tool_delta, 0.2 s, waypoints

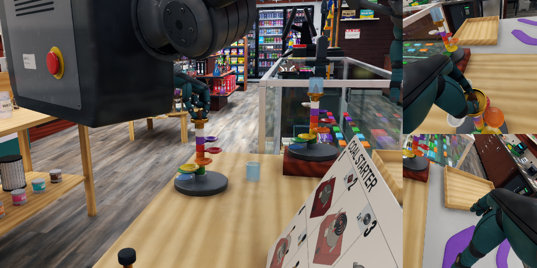R 371 98 658, 0 100 0, 70 0 71, 96, tips 15 -12 123, 21 106 124, 4 106 125, -13 107 122. L -11 211 1050, 11 92 -38, -96 1 -27, 4, tips 16 -33 124, 16 -60 125, 7 -46 62, -10 -43 56. Base. Camera 437, -1 25 97, 100 2 0

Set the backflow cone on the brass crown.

R500500499 L500500500500500500498t500501500i501500500m500500500r500501500 B500500500
